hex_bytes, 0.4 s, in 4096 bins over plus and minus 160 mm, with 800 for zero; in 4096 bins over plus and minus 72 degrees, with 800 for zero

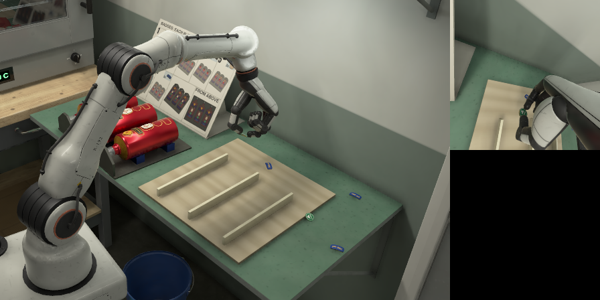R 118 844 1371, -30 91 -27, 90 37 23, 7, tips 24 46 155, 25 86 157, 9 63 96, -14 59 86, -31 57 78. Base. Camera 949, 4 55 84, 100 -7 0

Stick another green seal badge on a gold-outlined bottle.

A675357F986473E4E1F8180C7EA7FF80B80C8028008008288027F081C7F8800811800800800
